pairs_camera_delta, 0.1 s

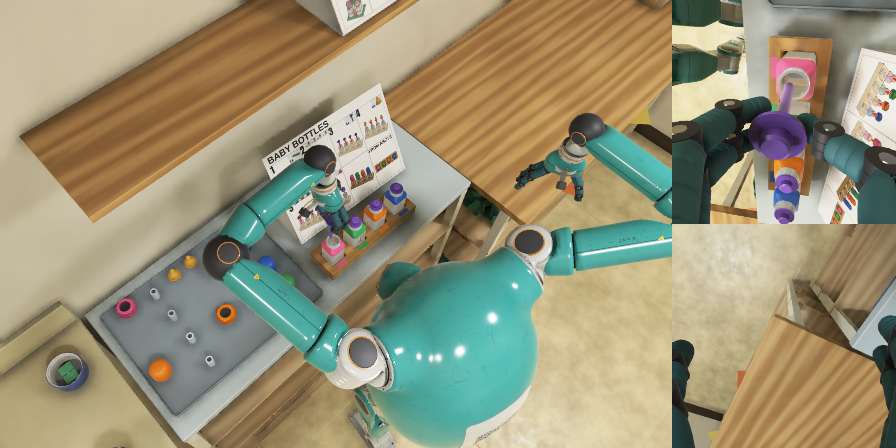R 536 -88 1407, -1 49 87, -95 -27 13, 126, tips 0 -75 146, 12 74 147, -12 74 147. L -10 -5 1420, 11 57 82, -67 -57 48, 16, tips 0 16 144, 12 -17 146, -12 -18 146. Base. Camera 1453, 2 -49 -87

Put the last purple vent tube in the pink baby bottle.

R: position x=+0 y=+0 z=+0 | L: position x=-1 y=+0 z=-1 rotation rx=-5.8 ry=+1.3 rz=-0.8 grip=-1 thumb thumb_x=+0 thumb_y=-1 thumb_z=+0 index index_x=+0 index_y=+0 index_z=+0 middle middle_x=+0 middle_y=+0 middle_z=+0
